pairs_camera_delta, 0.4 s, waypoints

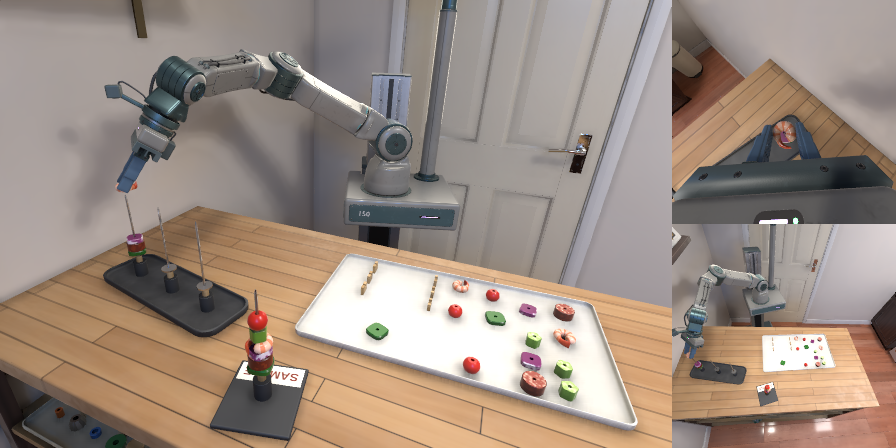R -410 -82 749, -54 84 11, -45 -39 80, 33. Camera 471, 3 -91 -42

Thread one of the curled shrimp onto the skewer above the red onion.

position x=-4 y=+23 z=+9 rotation rx=-0.1 ry=+0.0 rz=+0.2 grip=-1
